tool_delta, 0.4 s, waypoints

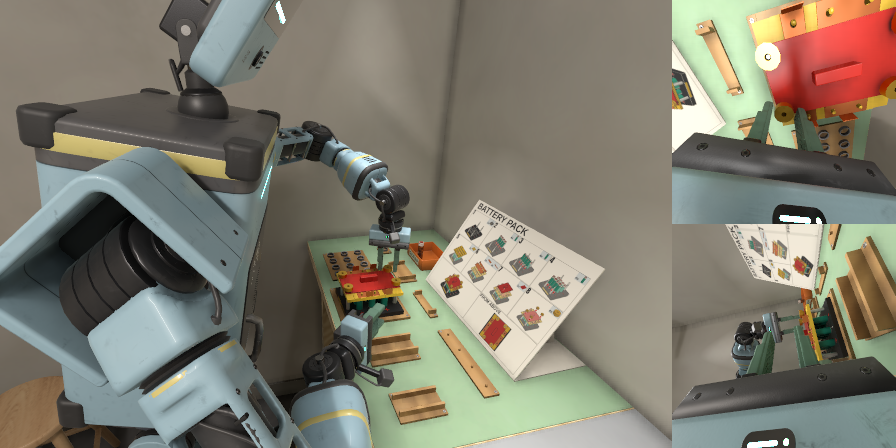R 92 501 643, 54 0 84, 0 100 0, 28. L 151 534 914, 0 100 0, -97 0 25, 32. Base. Camera 633, 0 40 92, 100 0 0

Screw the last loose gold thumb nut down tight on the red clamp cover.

R500500500500500500500 L500500501500500399500 B500500500
